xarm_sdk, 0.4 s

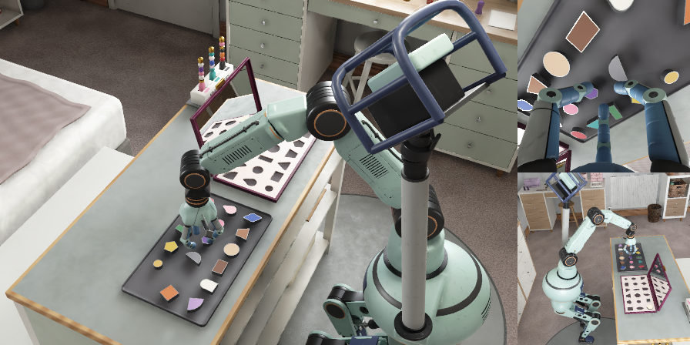R 464 217 59, 1 0 -100, 95 30 1, 36, tips 0 -26 146, 23 13 146, -22 13 146. Base. Camera -97 1076 1272, 30 -66 -69, -90 -44 2
arm.set_servo_cartesian([464.0, 217.3, 58.9, 179.5, 0.4, 107.3])
arm.set_gripper_position(217)
arm.move_thumb(0.0, -26.3, 146.0)
arm.move_index(22.7, 12.8, 146.2)
arm.move_middle(-22.3, 13.2, 146.2)
base.move(0.0, 0.0, 0.0)

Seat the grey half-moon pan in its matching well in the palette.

arm.set_servo_cartesian([460.1, 246.1, 53.7, 179.6, -0.3, 103.9])
arm.set_gripper_position(218)
arm.move_thumb(0.0, -25.6, 146.0)
arm.move_index(22.8, 13.2, 145.9)
arm.move_middle(-22.4, 13.3, 146.2)
base.move(-0.2, 0.0, 0.0)
